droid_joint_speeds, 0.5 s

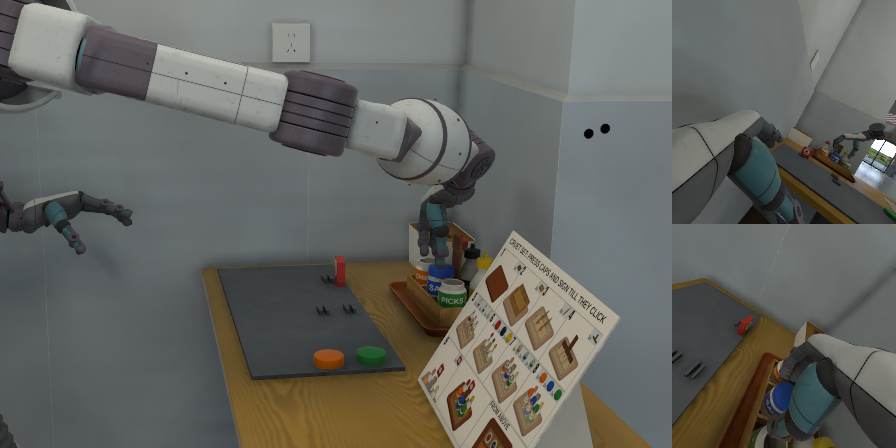R joints 86 55 -85 65 115 -51 -57, 800 -434 131, 0 -1 -100, 60 80 -1, 68, tips 21 13 153, 34 101 154, 9 103 154. L joints -27 31 -6 133 83 -8 -3, 373 116 135, 35 -85 -38, -92 -25 -29, 119, tips 21 14 152, 30 -130 154, 6 -130 154. Torso joints 532. Base. Camera -662 -1641 672, 68 69 -25, 72 -69 2

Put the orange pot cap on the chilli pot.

[-0.15, 0.48, -0.05, 0.64, -0.01, 0.23, 0.03, 0.43, 0.000, 0.002, 0.000, 0.000, 0.000, 0.000, -0.001, -0.003, 0.002, 0.00, 0.01, 0.00, -0.01, 0.02, 0.01, -0.01, 0.00, 0.000, 0.000, 0.000, 0.000, 0.000, 0.000, 0.000, 0.000, 0.000, 0.001, 0.000, 0.000, 0.000]
